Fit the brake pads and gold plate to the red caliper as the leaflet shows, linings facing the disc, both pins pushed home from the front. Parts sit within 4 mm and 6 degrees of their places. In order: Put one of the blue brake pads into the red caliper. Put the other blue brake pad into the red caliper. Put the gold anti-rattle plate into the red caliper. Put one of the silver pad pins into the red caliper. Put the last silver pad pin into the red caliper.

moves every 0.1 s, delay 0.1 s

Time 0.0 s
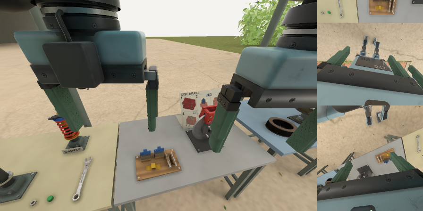C533 R537535277500600500400500500110e611500269 L483532285500600499600500501110e409494276

hold
B500498501
B502494505
B504487510
B505481515
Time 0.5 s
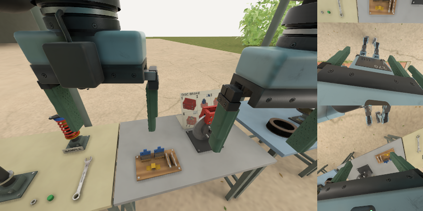C532 R537534277500600500400500500110e611500269 L483532285500600499600500501110e409494276

B507476520
B509472523
B509468526
B510466527
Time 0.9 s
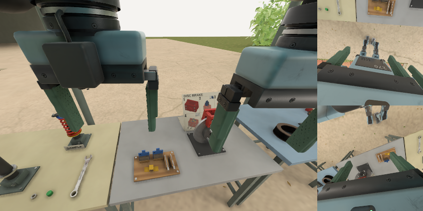C532 R537535277500600500400500500110e610500268 L483532285500600499600500501110e408494276

B510466528
B510466527
B509468526
B509470524
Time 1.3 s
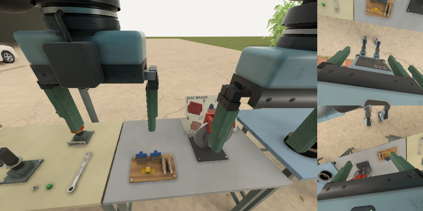C533 R537535277499600500400499500110e610500268 L483532285500600499600500501110e407494276

B508474521
B506479517
B504485512
B502492507
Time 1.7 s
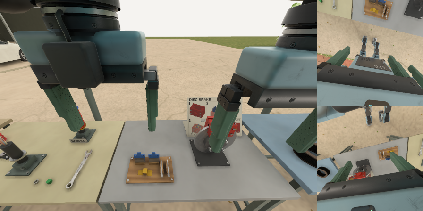C533 R537535277499600500400499500110e610500268 L483532285500600499600500501110e407494275

hold
hold
hold
hold
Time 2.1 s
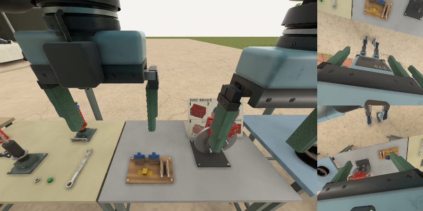C532 R537535277500600500400500500110e612500269 L483532285500600499600500501110e409494276

hold
R496511509500500500496
R490523518500500500489
R484535528
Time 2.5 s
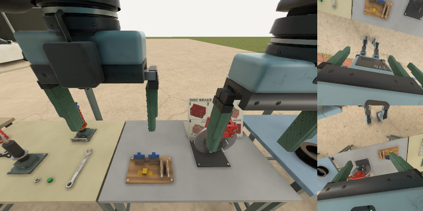C532 R536538280500600500400500500100e610501271 L483532285500600499600500501110e408494276

R481542534500500500493e485514524
R480546537e482516525
R479547537501500500493e480517525
R479548537
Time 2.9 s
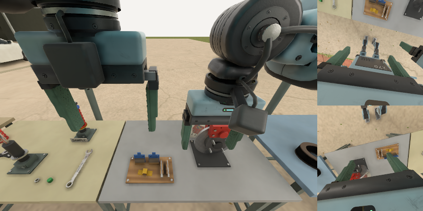C532 R528556294500600499400500500086e604507281 L483532285500600499600500501110e409494275

R479546538501499500493
R479547538
R479547538501500500493e475523521
R479548538e473523519
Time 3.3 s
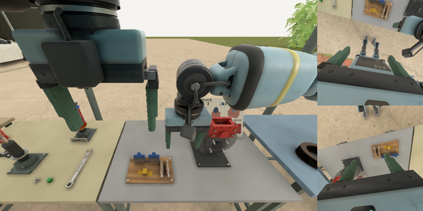C533 R518576310500600500400500499072e594517292 L483532285500600499600500501110e409494275

R479547538501500501493e472526518
R479548539
R479547539501500500493
R479546539
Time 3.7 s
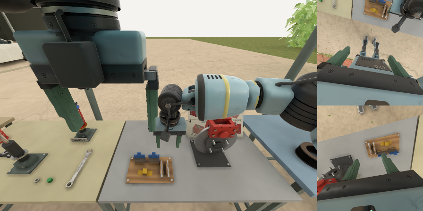C533 R509597327500600499400500500058e582529300 L483532285500600499600500501110e409494275

R478546539501500500493
R478546539
R479546537501500500495
R482545533
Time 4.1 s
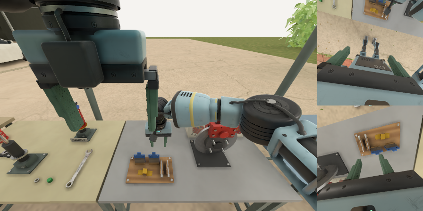C533 R500617343500600499400500500045e566544304 L483532285500600499600500501110e409494275

R485541527
R491536517502499501500
R496530507
R500517503
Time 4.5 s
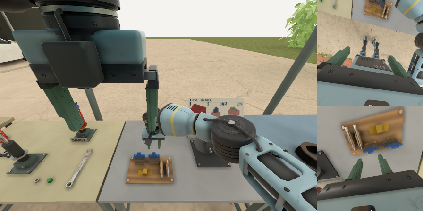C533 R495635352500600500400500499045e550558303 L483532285500600499600500501110e409494275

hold
hold
hold
R498507498500501500493
R497513496500502500487
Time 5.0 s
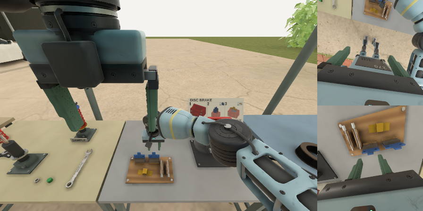C533 R495638353500600500400500499045e549561302 L483532285500600499600500501110e409494275

R498517496
R500516499
R500514500
R499510500500500501500
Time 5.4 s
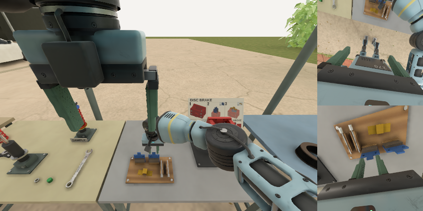C533 R494644352500600500400500501032e547565301 L483532285500600499600500501110e409494275

R499506500
R500503500
hold
hold
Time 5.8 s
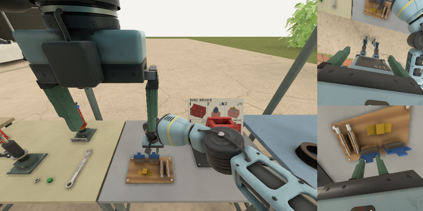C533 R494647352499600500400499501032e546567300 L483532285500600499600500501110e409494275

R500500500500500500480
hold
hold
hold
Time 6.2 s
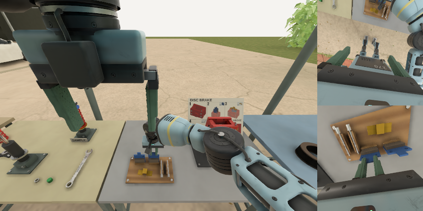C533 R494647352499600500400499501020e546567300 L483532285500600499600500501110e409494275

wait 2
R500500500500500500490
R500497500
R500486500
R501473500500501500500
R504461500500506500500
R509456501500512500500e517468506
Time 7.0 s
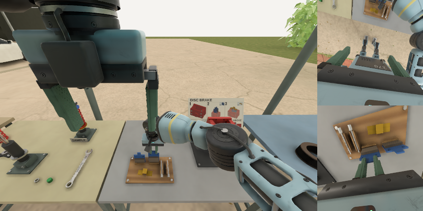C533 R494642352499600500400499501019e548563302 L483532285500600499600500501110e409494275

R516458502500522500500e521469505
R522464502499530500500e526474504
R526468501499534500500e528477503
R526468502500535500500e527476501
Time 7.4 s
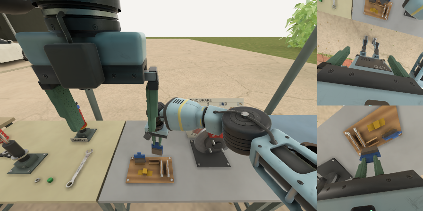C532 R500624352499600500405499532019e558551304 L483532285500600499600500501110e409494276

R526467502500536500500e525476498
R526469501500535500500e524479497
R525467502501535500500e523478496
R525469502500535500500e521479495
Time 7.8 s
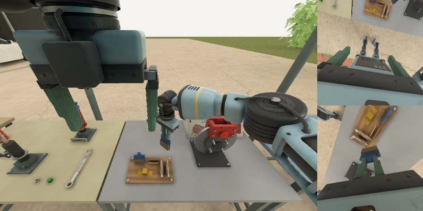C533 R512610353500600500434499575019e569541304 L483532285500600499600500501110e409494275

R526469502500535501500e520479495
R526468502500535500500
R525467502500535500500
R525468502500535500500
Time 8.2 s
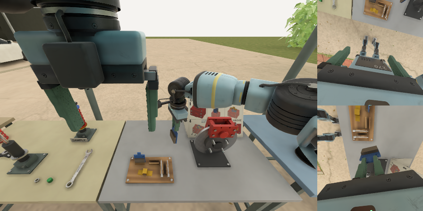C533 R523597354500600500481500598019e578532301 L483532285500600499600500501110e409494275

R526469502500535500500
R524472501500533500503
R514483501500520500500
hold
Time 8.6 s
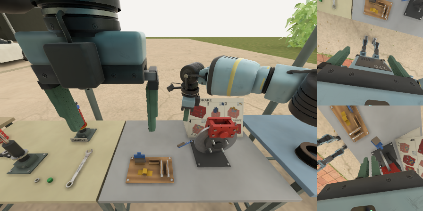C533 R533583355500600500532500595010e585524298 L483532285500600499600500501110e409494276

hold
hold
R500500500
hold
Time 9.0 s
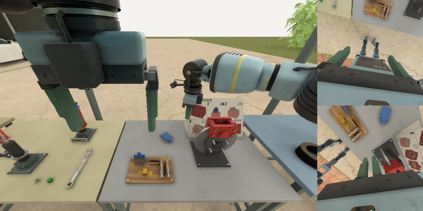C533 R535582355500600500537500593012e586524297 L483532285500600499600500501110e409494276

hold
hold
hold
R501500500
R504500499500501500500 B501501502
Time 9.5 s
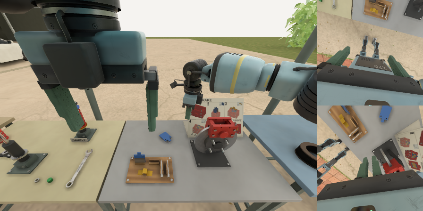C533 R535582355500600500537500593012e586524297 L483532285500600499600500501110e409494276

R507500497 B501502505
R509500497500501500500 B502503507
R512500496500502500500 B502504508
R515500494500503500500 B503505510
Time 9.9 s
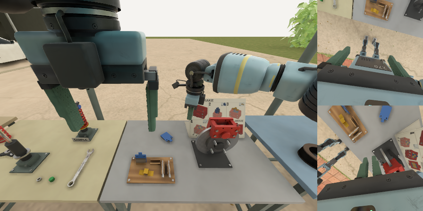C532 R537582354500600500538500592012e589524297 L483532285500600499600500501110e409494276

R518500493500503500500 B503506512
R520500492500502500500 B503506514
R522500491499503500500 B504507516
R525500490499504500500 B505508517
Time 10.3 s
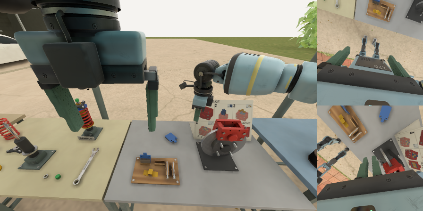C533 R545582351500600500542500591012e596523293 L483532285500600499600500501110e409494276

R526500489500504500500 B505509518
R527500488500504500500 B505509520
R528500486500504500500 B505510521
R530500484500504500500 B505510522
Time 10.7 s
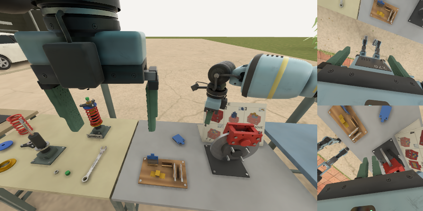C533 R556582346500600500547500588012e607523288 L483532285500600499600500501110e409494275

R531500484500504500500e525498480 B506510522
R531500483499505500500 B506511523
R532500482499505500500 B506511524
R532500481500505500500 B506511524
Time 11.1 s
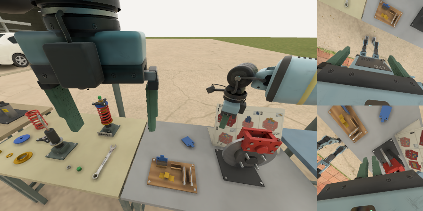C532 R569582339500600500553500585012e618523279 L483532285500600499600500501110e408494276

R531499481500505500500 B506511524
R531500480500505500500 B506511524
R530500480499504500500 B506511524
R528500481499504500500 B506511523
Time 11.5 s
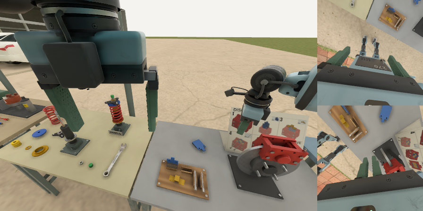C532 R584582331500600500559500581012e629526269 L483532285500600499600500501110e409494276

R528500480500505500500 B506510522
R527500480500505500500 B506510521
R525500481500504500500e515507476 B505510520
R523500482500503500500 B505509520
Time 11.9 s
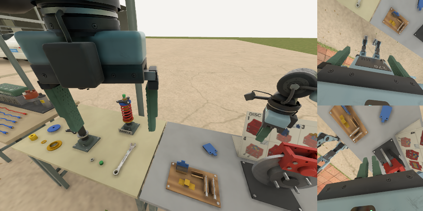C533 R596582322499600500565500576012e637530257 L483532285500600499600500501110e409494276

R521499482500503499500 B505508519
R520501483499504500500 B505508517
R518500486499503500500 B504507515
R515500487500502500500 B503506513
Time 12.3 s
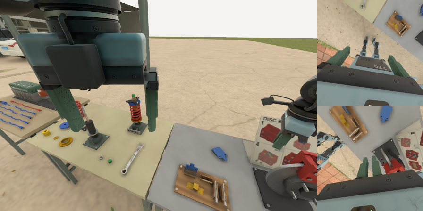C533 R605582315500600500569500573012e642535248 L483533286500600499600500501110e409494276

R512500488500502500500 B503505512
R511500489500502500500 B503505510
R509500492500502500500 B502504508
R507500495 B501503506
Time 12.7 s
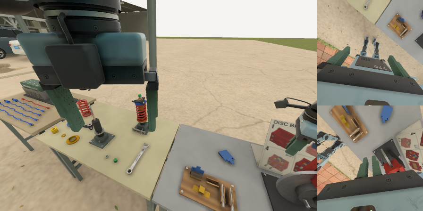C532 R611582310500600500571500571012e645539242 L483533286500600499600500501110e409494276

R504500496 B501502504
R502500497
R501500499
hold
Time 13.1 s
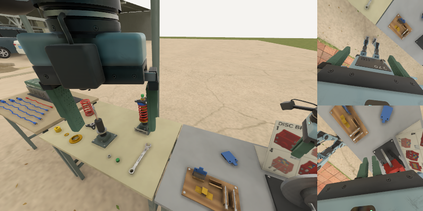C532 R613582308500600500572500570012e646540239 L483533286500600499600500501110e409494276

hold
hold
R500512506500502500504
R501525514500505500511
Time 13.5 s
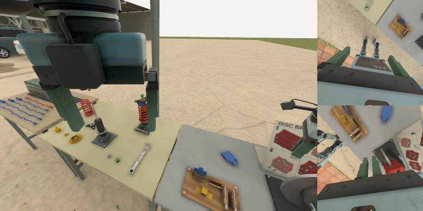C532 R613582308500600500572500570012e645540239 L483533286500600499600500501110e409494276

R502539522500508500500
R503547527500511500507
R503552529500511500500
R503553529501511499507e489502531
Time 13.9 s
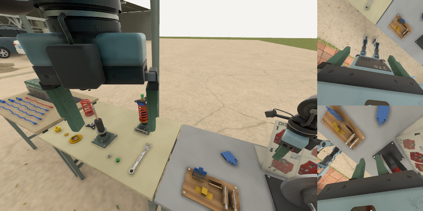C533 R614600318499600499580501559030e644541246 L483533286500600499600500501110e409494276

R503553529501511499500e487502532
R503554530501512500508e484508536
R502553530501512500500e482513536
R502553530501511500507e479517537
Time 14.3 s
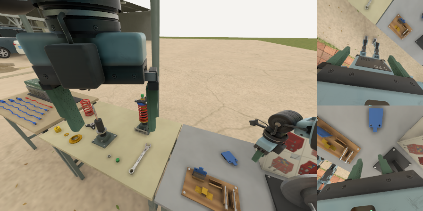C532 R615623331500600499589501545045e638542260 L483533285500600499600500501110e409494276

R503552530501511499500
R503551529501511499503
R501545523501508500500
R501537514501505500500
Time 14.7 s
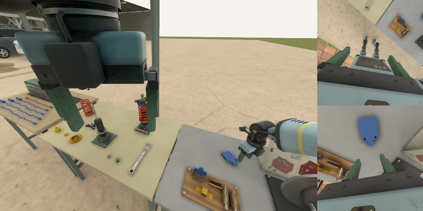C533 R616646343500600499595500530055e628552276 L483532285500600499600500501110e409494276

R500531507501503500500
R500525503
R500514501
hold
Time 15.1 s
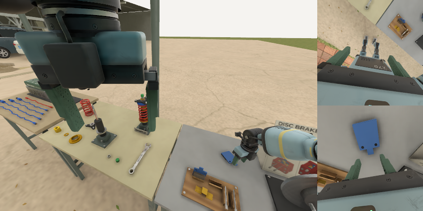C532 R616658346500600500596500526055e621561281 L483532285500600499600500501110e409494276

hold
hold
R501506502500501500486
R501512504500502500473
R500515504500502500500
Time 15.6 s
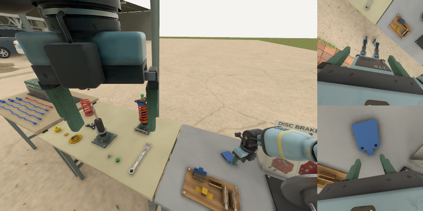C532 R616659346500600500597500526053e620563282 L483532285500600499600500501110e409494276

R501515502
R500513500
R500509500
R500505500
